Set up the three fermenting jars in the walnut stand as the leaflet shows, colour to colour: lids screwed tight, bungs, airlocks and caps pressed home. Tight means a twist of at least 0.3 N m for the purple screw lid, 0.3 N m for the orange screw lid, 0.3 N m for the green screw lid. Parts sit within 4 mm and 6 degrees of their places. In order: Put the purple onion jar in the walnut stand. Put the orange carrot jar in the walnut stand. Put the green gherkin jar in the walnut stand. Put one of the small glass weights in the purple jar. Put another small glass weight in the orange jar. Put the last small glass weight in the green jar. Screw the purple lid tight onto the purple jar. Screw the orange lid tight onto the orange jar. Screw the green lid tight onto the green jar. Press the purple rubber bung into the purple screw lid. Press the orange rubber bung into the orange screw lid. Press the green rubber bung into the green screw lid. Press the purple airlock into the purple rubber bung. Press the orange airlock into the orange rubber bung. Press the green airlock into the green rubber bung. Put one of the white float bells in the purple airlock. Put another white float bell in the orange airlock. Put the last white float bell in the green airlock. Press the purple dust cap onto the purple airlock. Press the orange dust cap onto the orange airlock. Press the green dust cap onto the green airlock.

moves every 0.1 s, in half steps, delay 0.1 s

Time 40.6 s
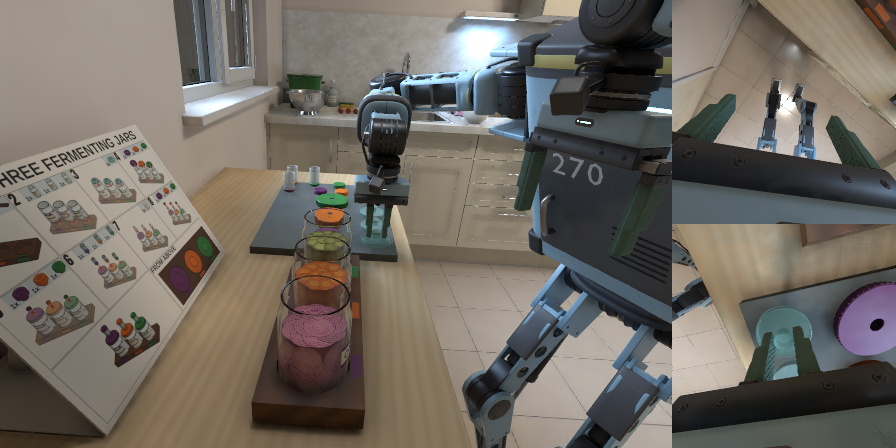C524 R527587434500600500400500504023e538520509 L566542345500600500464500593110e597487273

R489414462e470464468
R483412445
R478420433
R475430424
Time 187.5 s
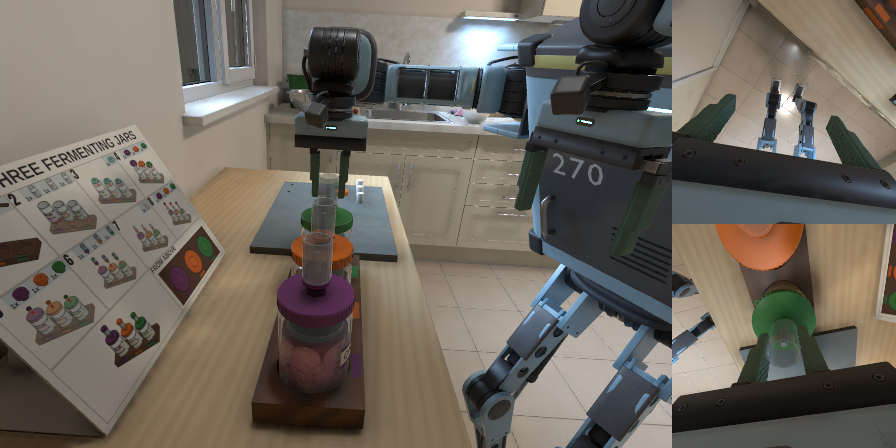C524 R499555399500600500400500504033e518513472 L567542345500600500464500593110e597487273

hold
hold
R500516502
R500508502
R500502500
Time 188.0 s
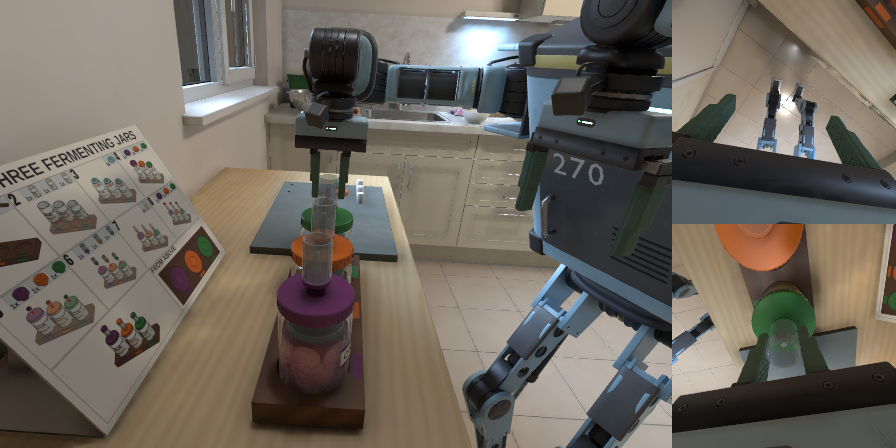C524 R499555399500600499400500504033e518513472 L567542345500600500464500593110e597488273

R500498500
hold
hold
R500498502500500500513
hold
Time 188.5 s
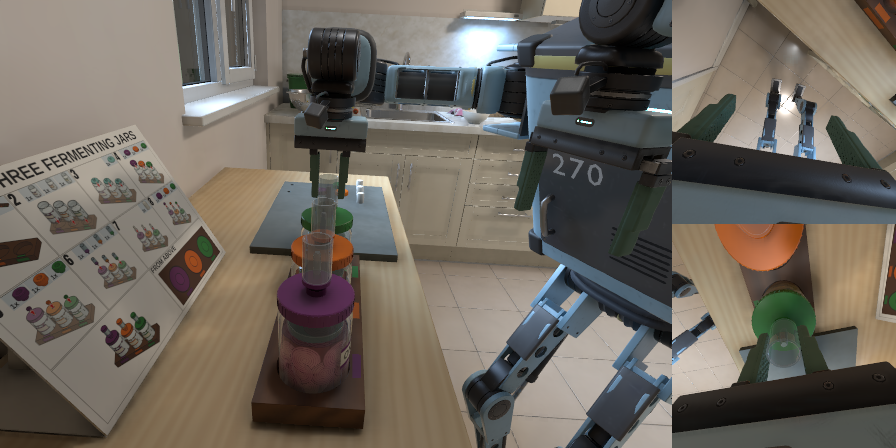C524 R499555399500600500400500504033e518513472 L566542345500600500464500593110e597487273

hold
hold
R500488498
R500468498
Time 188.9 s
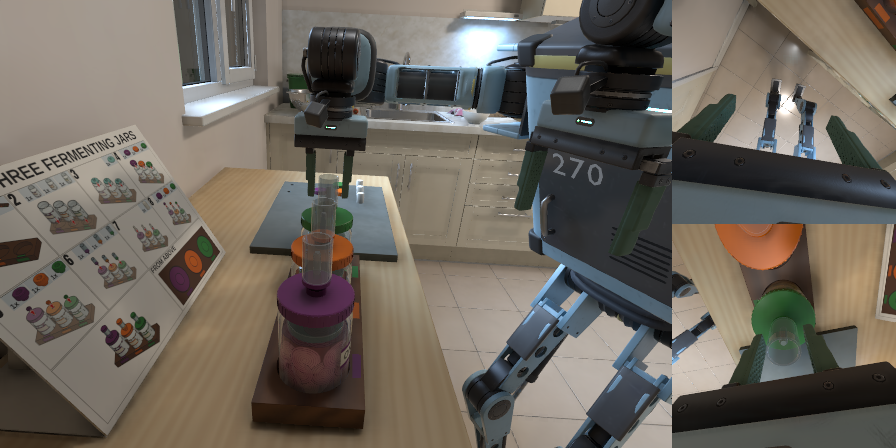C524 R499555399500600500400500504046e518513472 L566542345500600500464500593110e597487273

R502452502
R501450504e502470502
R504458517
R508474535
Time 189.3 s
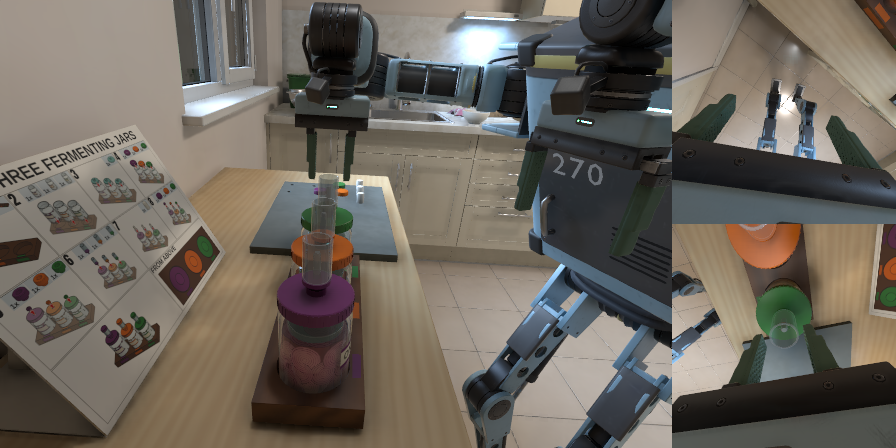C524 R499545400500600500400500504046e518507473 L566542345500600500464500593110e597487273

R513494556500500500490e517494559
R518510579e526498578
R523522592e535510589
R522530596e543514590
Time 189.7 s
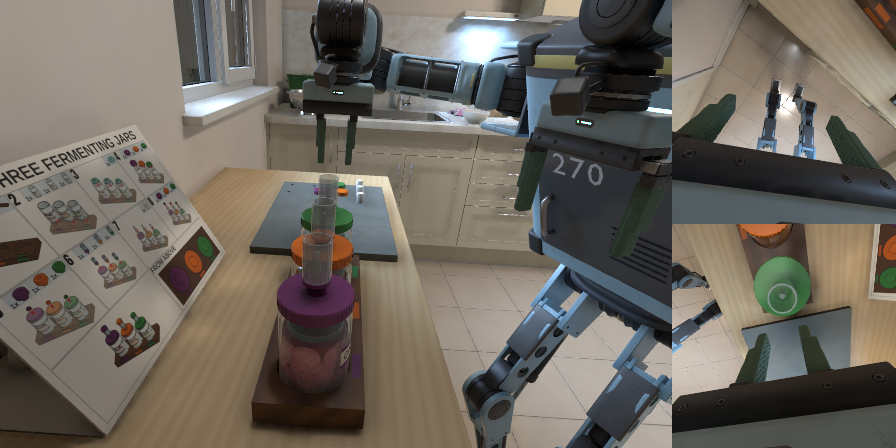C524 R503544414500600499400500505036e524507489 L566542345500600500464500593110e597487273

R522536594
R523538592
R523540592
R520540593
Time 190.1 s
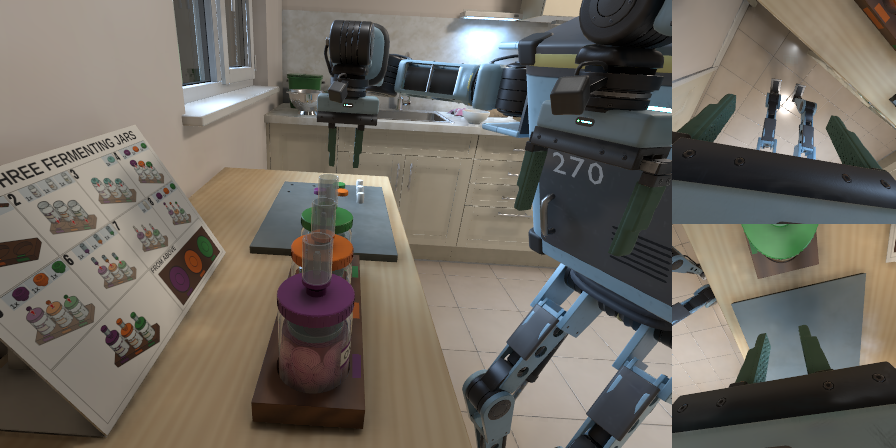C524 R508552435500600499400500504036e536511508 L566542345500600500464500593110e597487273

R521540591
R523542590
R521542589
R521544589
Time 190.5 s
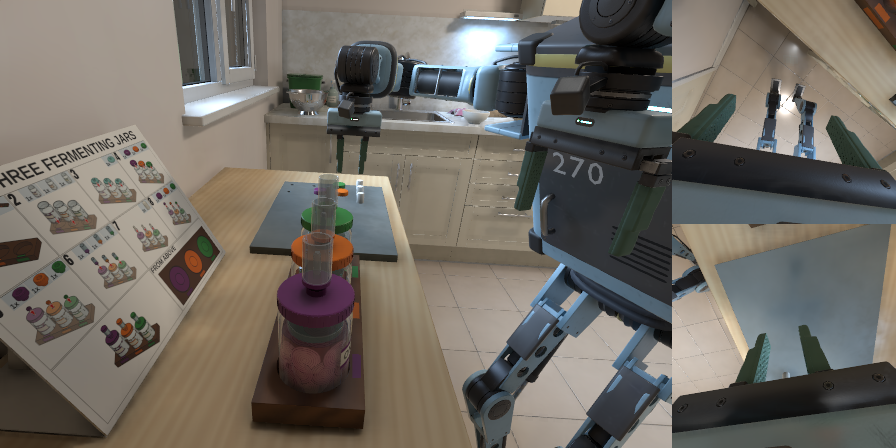C524 R513561455500600500400500504036e553512523 L566542345500600500464500593110e597487273

R521544589
R521542589
R521544589
R521544589e575490526
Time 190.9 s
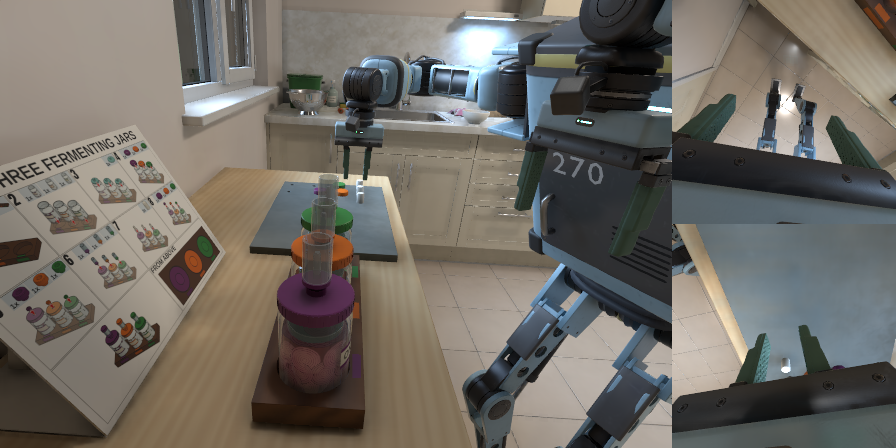C524 R517571475500600500400500504036e571509532 L566542345500600500464500593110e597487273

R521542587e572494521
R519540585500500500500
R517534575
R515526558
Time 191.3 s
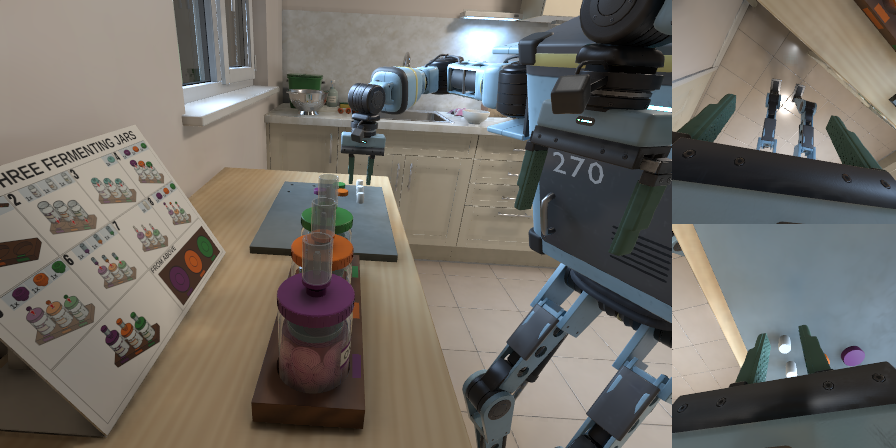C524 R522580494500600500400500504036e585507536 L566542345500600500464500593110e597487273

R508514535
hold
R500500502
hold
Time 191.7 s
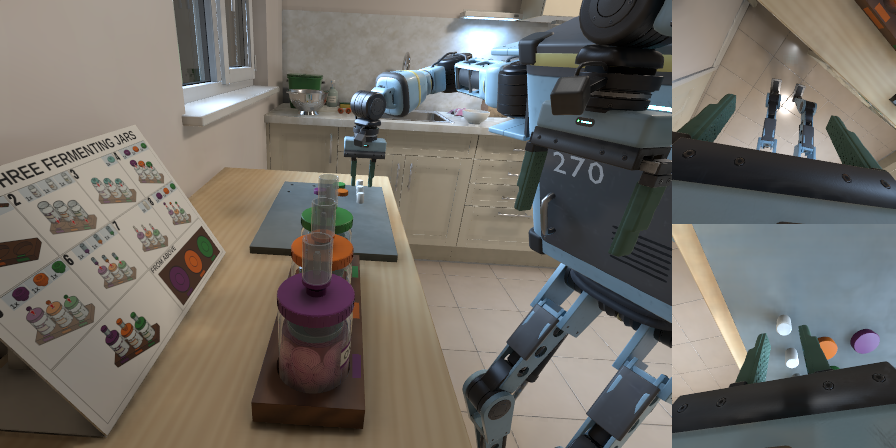C524 R523583501500600500400500504036e588506536 L566542345500600500464500593110e597487273

hold
R500516502
R498530502
R498534502
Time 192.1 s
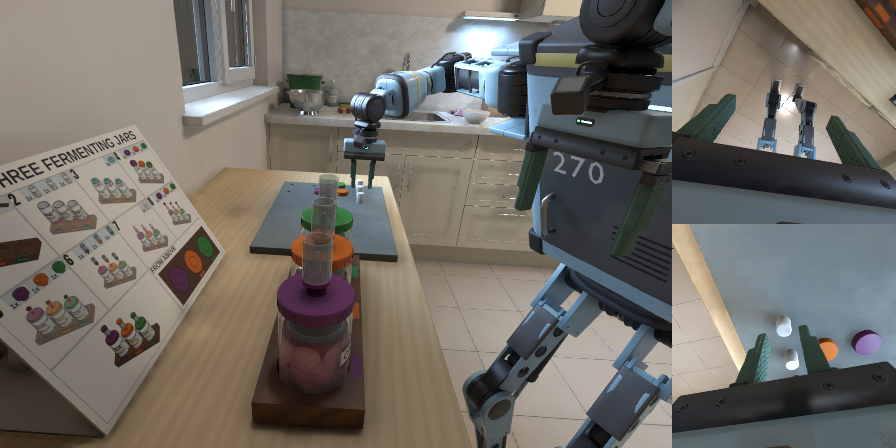C524 R523586501500600500400500504036e587506536 L566542345500600500464500593110e597487273

R500528500
R500516500
hold
hold
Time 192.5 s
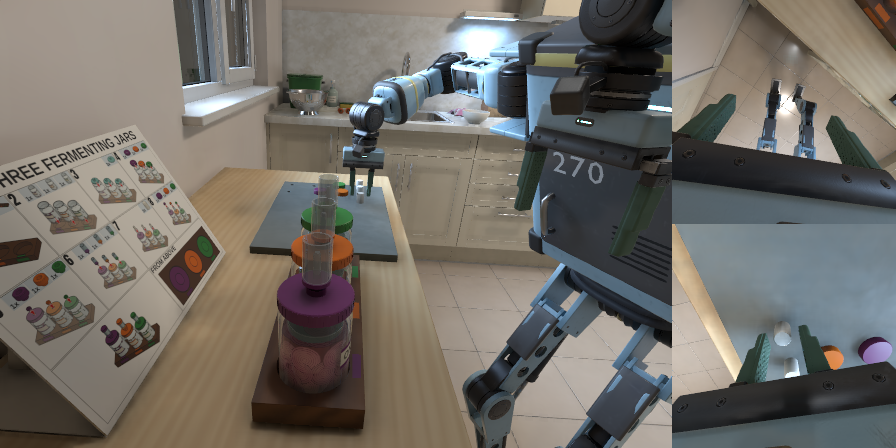C524 R523590501500600500400500504036e586507536 L566542345500600500464500593110e597487273

R500500500500500500495
hold
R500500500500500500495
hold
